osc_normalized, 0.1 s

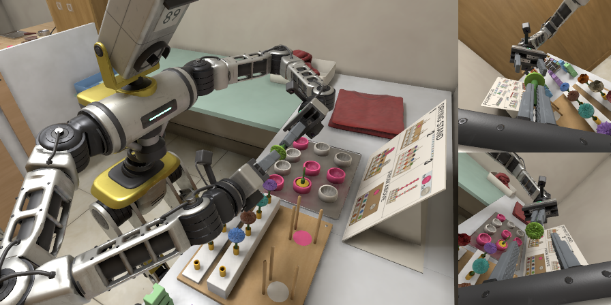R 413 7 1087, 0 99 -11, 56 9 82, 54. L 413 107 1085, 0 -99 -10, -57 8 -82, 5. Base. Camera 655 -426 1489, -49 63 -60, 81 59 -4

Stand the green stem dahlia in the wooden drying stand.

[0.012, 0.008, 0.016, 0.043, 0.004, 0.001, 0.03, 0.014, -0.038, 0.019, -0.043, -0.003, -0.001, 0.90, 0.000, 0.000, 0.000]
